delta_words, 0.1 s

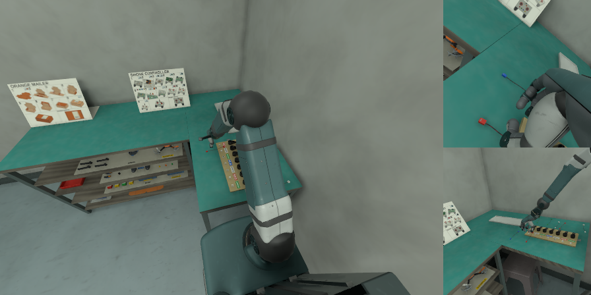R -70 681 623, -9 99 -6, -20 4 98, 10, tips 18 29 106, 17 65 108, 6 43 74. Base. Head -14 49. Camera 746, 0 75 66, 100 0 0

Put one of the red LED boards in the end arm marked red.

R right 60 up 6 away 19 cw 1 tipright 3t500500501i500500500m500500500 B500500500
